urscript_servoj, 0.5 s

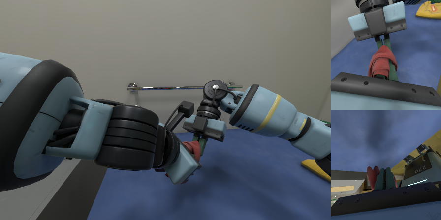R joints 135 33 -77 79 -49 103 106, 523 -129 140, -43 43 -79, -74 -67 4, 4. L joints 170 14 -110 112 74 -35 -135, 514 -111 162, 51 -60 -61, -86 -40 -32, 5. Torso joints 213. Base. Head -8 18. Camera 266 -13 374, 94 -13 -31, -14 -99 0
servoj([2.3625, 0.5842, -1.3414, 1.3806, -0.8506, 1.7923, 1.8487]) # right
rq_move(245) # right
servoj([2.9639, 0.2417, -1.9233, 1.9539, 1.2978, -0.6102, -2.3540]) # left
rq_move(244) # left
set_torso([0.213])
set_base([0.000, 0.000, 0.0000])
set_head([-0.1398, 0.3145])

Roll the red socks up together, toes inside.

servoj([2.2534, 0.5972, -1.2831, 1.3556, -0.6677, 1.7870, 1.8030]) # right
rq_move(246) # right
servoj([2.8682, 0.1702, -1.7384, 1.7525, 1.7092, -0.9605, -2.6181]) # left
rq_move(241) # left
